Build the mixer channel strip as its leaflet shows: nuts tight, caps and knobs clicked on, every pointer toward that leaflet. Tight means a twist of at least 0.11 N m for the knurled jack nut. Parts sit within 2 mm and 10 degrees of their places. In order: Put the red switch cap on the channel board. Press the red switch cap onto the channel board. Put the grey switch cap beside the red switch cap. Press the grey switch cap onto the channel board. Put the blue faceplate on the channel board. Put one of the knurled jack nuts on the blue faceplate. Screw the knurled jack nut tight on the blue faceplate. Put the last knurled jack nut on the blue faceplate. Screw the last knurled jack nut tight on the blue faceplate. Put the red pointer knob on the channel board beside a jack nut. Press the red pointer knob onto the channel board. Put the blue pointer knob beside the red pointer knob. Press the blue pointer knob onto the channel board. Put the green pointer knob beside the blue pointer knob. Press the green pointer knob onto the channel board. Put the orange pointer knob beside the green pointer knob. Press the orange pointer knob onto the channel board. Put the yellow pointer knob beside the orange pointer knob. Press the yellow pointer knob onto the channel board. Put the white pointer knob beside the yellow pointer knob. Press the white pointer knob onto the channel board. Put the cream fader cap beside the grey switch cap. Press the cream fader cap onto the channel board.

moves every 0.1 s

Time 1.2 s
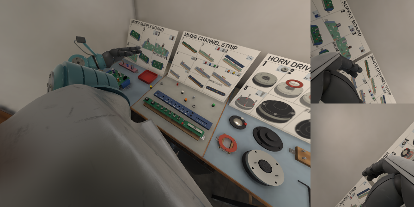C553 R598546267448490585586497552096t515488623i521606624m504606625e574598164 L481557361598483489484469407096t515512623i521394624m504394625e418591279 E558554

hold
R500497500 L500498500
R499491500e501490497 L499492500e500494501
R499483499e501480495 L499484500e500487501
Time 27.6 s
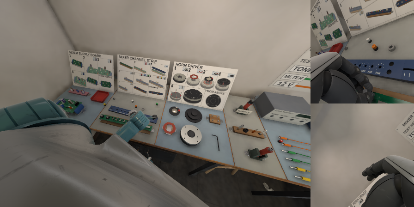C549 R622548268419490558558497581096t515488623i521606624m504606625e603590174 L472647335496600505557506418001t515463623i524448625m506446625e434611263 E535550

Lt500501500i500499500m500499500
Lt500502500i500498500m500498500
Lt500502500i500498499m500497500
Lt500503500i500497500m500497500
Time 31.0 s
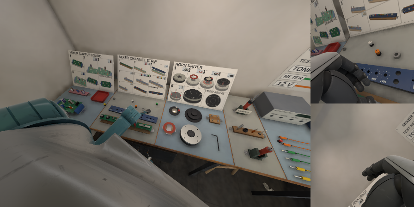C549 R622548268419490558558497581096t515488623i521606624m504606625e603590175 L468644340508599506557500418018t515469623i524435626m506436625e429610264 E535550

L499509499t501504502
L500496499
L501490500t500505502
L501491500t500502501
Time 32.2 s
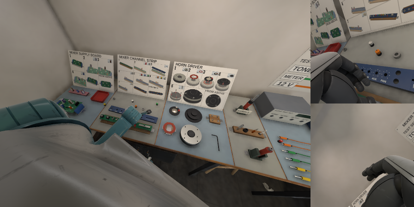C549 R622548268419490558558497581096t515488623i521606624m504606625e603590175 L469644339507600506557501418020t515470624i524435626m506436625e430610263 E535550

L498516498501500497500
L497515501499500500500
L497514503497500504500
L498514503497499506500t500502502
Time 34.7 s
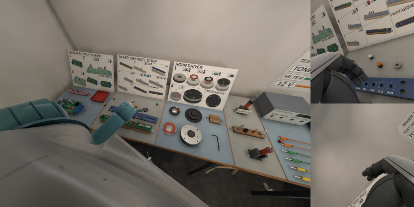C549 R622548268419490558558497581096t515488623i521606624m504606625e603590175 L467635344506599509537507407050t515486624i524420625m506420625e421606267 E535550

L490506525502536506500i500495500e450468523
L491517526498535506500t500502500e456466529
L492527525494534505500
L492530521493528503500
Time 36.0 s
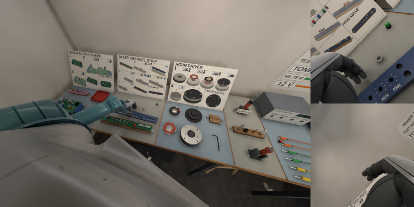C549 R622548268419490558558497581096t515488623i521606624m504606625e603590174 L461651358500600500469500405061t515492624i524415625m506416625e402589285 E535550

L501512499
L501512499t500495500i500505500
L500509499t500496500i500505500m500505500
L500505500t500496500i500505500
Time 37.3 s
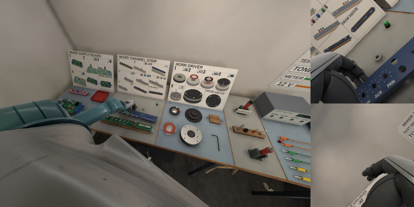C549 R622548268419490558558497581096t515488623i521606624m504606625e603590174 L461650356500600501469500405040t515482624i524426625m507425625e401589284 E535550

L487452473504498500500
L484468468501497500500
L485490470497497500500
L490505481496497500500
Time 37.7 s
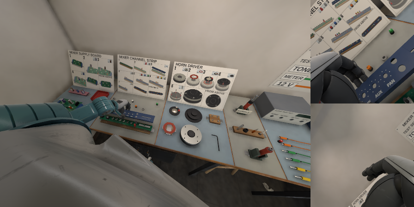C549 R622548268419490558558497581096t515488623i521606624m504606625e603590175 L455637345500600502473502404040t516482624i524426625m506426625e393582273 E535550

L496508492
L499506498
hold
hold
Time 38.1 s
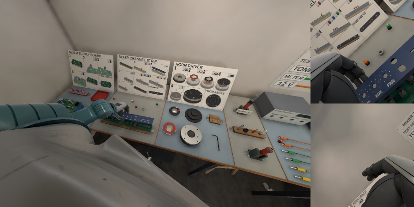C549 R622548268419490558558497581096t515488623i521606624m504606625e603590174 L454640342500600500474500403040t516482624i524426625m506426625e393582271 E535550

hold
L499501495500501502500
L498502489500501503500
L498503487
L498503490
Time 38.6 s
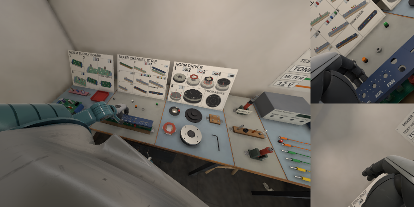C549 R622548268419490558558497581096t515488623i521606624m504606625e603590174 L453641339497600500474500404040t516482624i524426625m506426625e392582268 E535550

L499505495
L499506498
L500507500
L500507500
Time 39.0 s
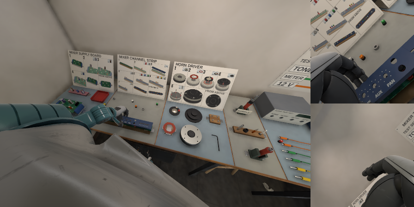C549 R622548268419490558558497581096t515488623i521606624m504606625e603590174 L453643338497600500474499404040t516482624i524426625m506426625e393583267 E535550

L500505500
L500504500
hold
L500501500
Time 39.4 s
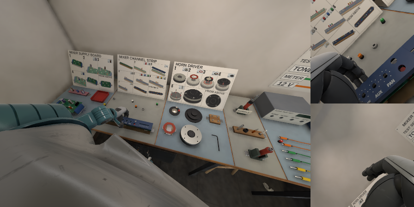C549 R622548268419490558558497581096t515488623i521606624m504606625e603590174 L453645338497600500474499404040t516482624i524426625m506426625e393584266 E535550

hold
hold
L500500500501500500500t500481496m500509497
hold
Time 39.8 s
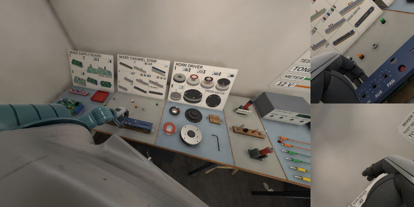C549 R622548268419490558558497581096t515488623i521606624m504606625e603590174 L453645338497600501474500404040t515482624i524426625m506426625e393584266 E535550

L500501500
L500502500
L500503500
L500503500e499499503
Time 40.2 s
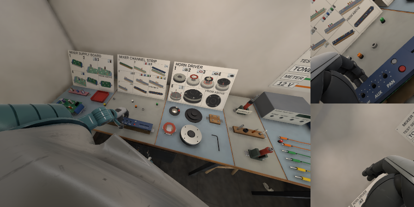C549 R622548268419490558558497581096t515488623i521606624m504606625e603590174 L453646338497600501474501404040t515482624i524426625m506426625e394584266 E535550

L500503500
L500505500
L500508499
L499510499
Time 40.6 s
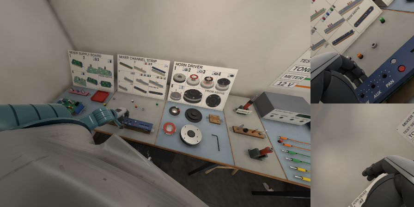C549 R622548268419490558558497581096t515488623i521606624m504606625e603590175 L453647338497600502473501404040t514482624i524427625m506427624e394584266 E535550

L499509499
Lt503480496i499509499
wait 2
L499502499
L499499499
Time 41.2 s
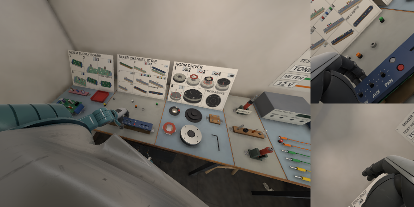C549 R622548268419490558558497581096t515488623i521606624m504606625e603590175 L453648338497600502473501404040t514482624i524427625m506427624e394584266 E535550

L500498499500499500500
L500497500501498500500
L501497500
hold
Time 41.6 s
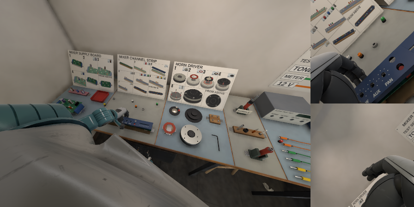C549 R622548268419490558558497581096t515488623i521606624m504606625e603590174 L453647338497600502475501403040t515482624i524427626m506427625e394585265 E535550

hold
hold
L500500500501501501500
L500500500501502501500
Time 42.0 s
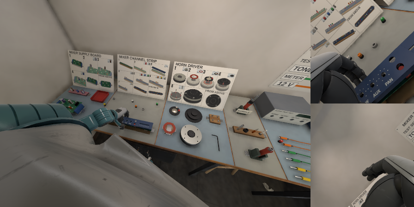C549 R622548268419490558558497581096t515488623i521606624m504606625e603590174 L453647338497600503474502403040t515482624i524427626m506427625e394585265 E535550

L500501500
L499502500
L499502500
L500502500
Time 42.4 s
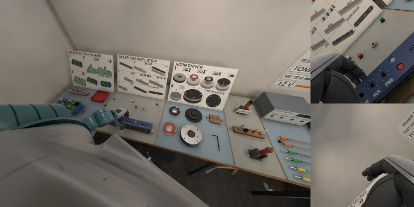C549 R622548268419490558558497581096t515488623i521606624m504606625e603590174 L453648338496600503473502404040t515482624i524427626m506427625e394585265 E535550

L500504500
L500505500
L500505500
L500505500
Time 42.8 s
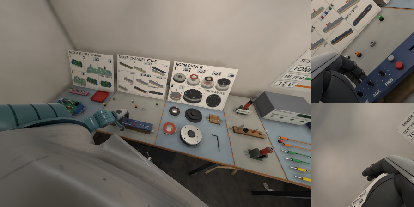C549 R622548268419490558558497581096t515488623i521606624m504606625e603590174 L453650338496600503473502404040t515482624i524427626m506427625e395586265 E535550

L500504500
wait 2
L500500499t502485498i499508499m500506499
L500499500t500495500i500503500m500502500
L500497500t500501500i500499500m500499500
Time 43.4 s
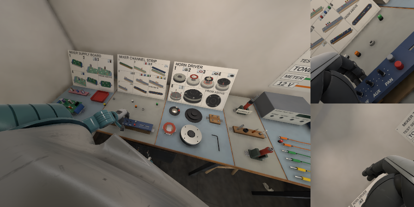C549 R622548268419490558558497581096t515488623i521606624m504606625e603590174 L453650338496600503473502404042t515483624i524426626m506426625e395586265 E535550

L500495500t500501500i500499500
L500488500t500501500i500498500m500498500
L500482500t500502500i500498500m500498500
L500486500t500505500i500493500m500495500
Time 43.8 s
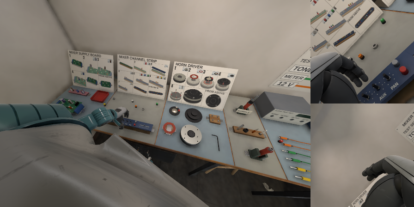C549 R622548268419490558558497581096t515488623i521606624m504606625e603590174 L453645338496600503473502404046t515485624i524423626m506423625e394584265 E535550

Lt500503500i500494500m500495500
hold
hold
L498490504503500500500t500496500i500503499m500503500
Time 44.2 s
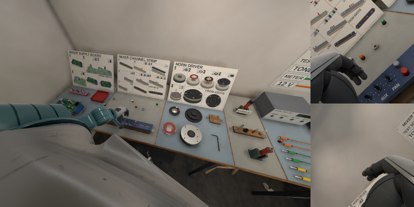C549 R622548268419490558558497581096t515488623i521606624m504606625e603590174 L453644338496600503473502404053t515488624i524418626m506419625e393584265 E535550

L493480510507498500500t500494500i500509499m500505500
L484478524515496500500t500494500i500506500
L475482537523494501500t500495500i500505500m500505500e509509481
L470490546524492501500t500496500i500504500m500504500e515516486
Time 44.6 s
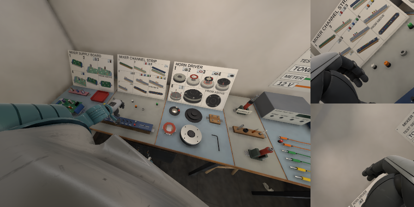C549 R622548268419490558558497581096t515488623i521606624m504606625e603590175 L445635351495596527480526406040t515481624i524426625m506425625e394584261 E535550

L469497550520491501500t500496500m500504500
L468503552511491500500m500501500
L467508553502491499500t500491498i500504499m500504499
L468512555492491496500t500498500i500501500m500501500
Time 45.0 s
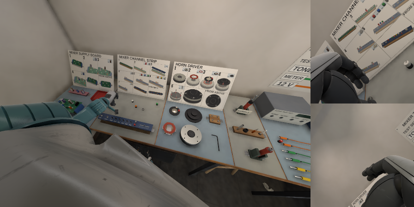C549 R622548268419490558558497581096t515488623i521606624m504606625e603590175 L433637371492592538491538408032t515477624i524430625m506428625e399591267 E535550

L469516554485491494500t500501500i500499500
L471520551479492494500
L473524546477492494500
L478522534482494495500
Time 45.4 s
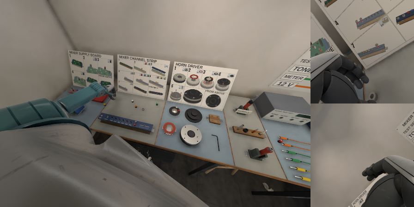C549 R622548268419490558558497581096t515488623i521606624m504606625e603590174 L422646391497599511504511401033t515477624i524429625m506429625e399580296 E535550

L485520521489496496500
L493517509495498498500
L498512503498499500500
hold
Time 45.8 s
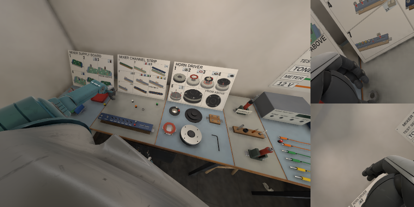C549 R622548268419490558558497581096t515488623i521606624m504606625e603590174 L418653397500600500508500400033t515477624i524429625m506429625e405580306 E535550

L501502500500500500500
hold
hold
L500505498t500499500i500501500m500501500
